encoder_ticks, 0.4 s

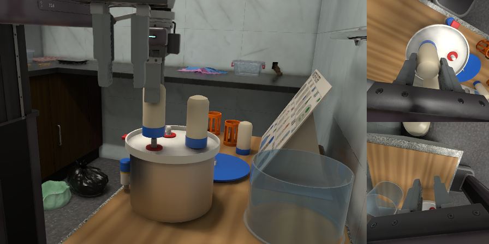R joints 26 37 23 80 0 39 -135, 470 -388 328, 0 -1 -100, -94 -33 0, 26. L joints -43 49 25 69 0 37 58, 405 -137 260, 0 0 -100, -24 97 0, 43. Torso joints 932. Base. Camera 636 -704 375, -28 92 -27, 95 30 4
2341,2473,2313,2954,2044,2495,512,26,1554,2606,2332,2834,2047,2469,2702,43,932,0,0,2048

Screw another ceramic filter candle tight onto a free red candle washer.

2341,2473,2313,2955,2044,2495,512,26,1555,2628,2335,2822,2047,2455,2701,37,932,0,0,2048
